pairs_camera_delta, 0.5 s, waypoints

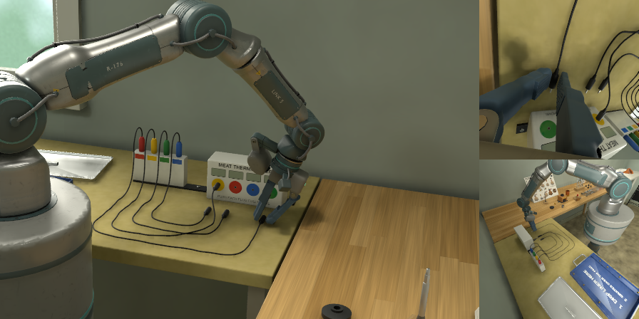R 51 134 1814, -39 83 41, -88 -46 9, 15. Base. Camera 1636, 4 -94 -35

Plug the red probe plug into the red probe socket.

position x=-3 y=+10 z=+4 rotation rx=+0.1 ry=+0.1 rz=-0.1 grip=-15 | base forward=+0 left=+0 turn_left=+0.0
